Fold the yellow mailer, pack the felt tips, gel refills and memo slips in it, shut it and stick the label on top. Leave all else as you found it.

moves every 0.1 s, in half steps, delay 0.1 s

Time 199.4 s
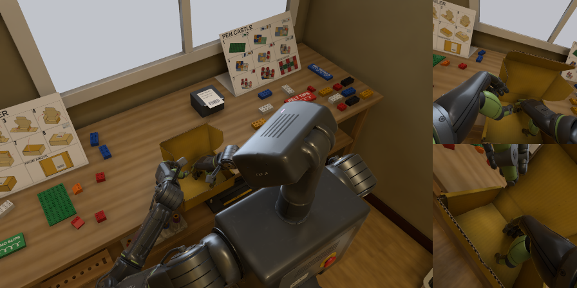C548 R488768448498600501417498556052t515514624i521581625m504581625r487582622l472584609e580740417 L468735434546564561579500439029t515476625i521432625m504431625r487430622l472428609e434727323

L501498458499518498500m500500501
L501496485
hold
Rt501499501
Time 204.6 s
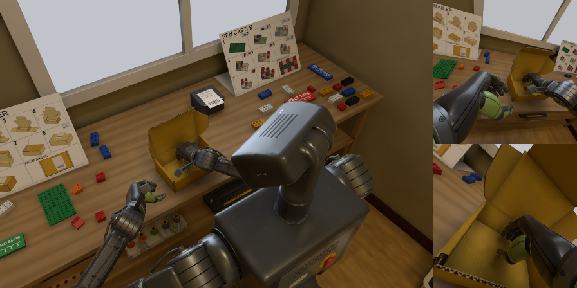C548 R467764467483595525446470579030t515524625i521569625m504569625r487570622l472572609e562737418 L452727408555564554571500429030t515476625i521430625m504431626r487430622l472428609e420698292

R548448505494530508500t500483500i500517500m500517500r500517500l501514501e518496517
R558442508492536509500r500513500e520494521
R558448510492534509500r500507500e518490523
R559452512492534509500l500504499e516490516
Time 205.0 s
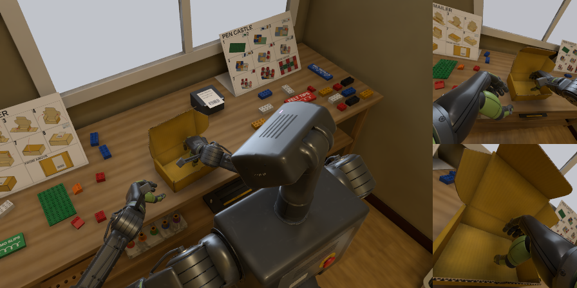C548 R476754469483595524465471589061t515509625i521585626m504585625r487585622l473586610e565736420 L452727408555564554571500429030t515476625i521430625m504431626r487430622l472428609e420698292

R559456514492536507500m500501500e508496506
R561462518492536507500e504502501
R561466518492536509500e504502499
R561470520494536508500
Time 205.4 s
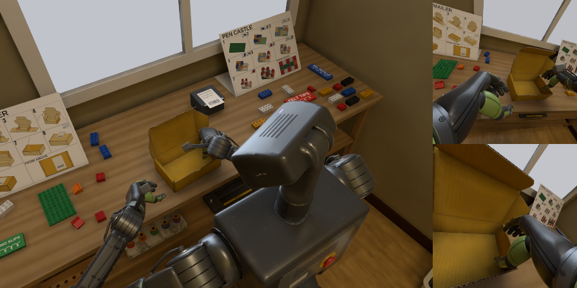C548 R488746472483596523491475596064t515507625i521586625m504586625r487587622l473589609e568735422 L452727408555564554571500429030t515476625i521430625m504431626r487430622l472428609e420698291

R560472522494536506500
R560476522492536507500
R558478523492534507500
R559482525494534506500
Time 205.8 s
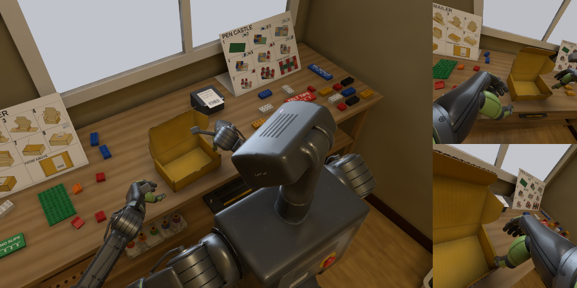C548 R501740477483596523518480596064t515507625i521586625m504586625r487587622l473589609e569736422 L452727408555564554571500429030t515476625i521430625m504431626r487430622l472428609e420698291

R558482527494536508500
R557484525494536508500e499494511
R555484526494536506500 L504498499
R555486526492536507500
